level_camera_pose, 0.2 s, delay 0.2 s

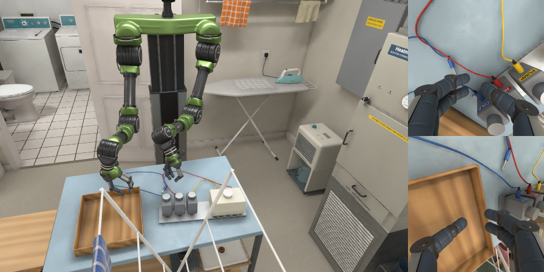R -339 917 904, 49 87 -5, 87 -48 10, 27, tips 0 -23 145, 12 21 147, -12 21 146. L -118 905 982, 0 100 0, 77 0 -64, 17, tips 0 16 144, 12 -18 146, -12 -18 146. Base. Camera 1889, 2 55 83, 100 -4 0
R415729476549587495587452510027t500500500i500500500m500500500 L470726495500600500577500436017t500500500i500500500m500500500 B500500500

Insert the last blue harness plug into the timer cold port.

R415729476549587495587452510026 L459738504500600500594500465026t500506502i500497501m500497501
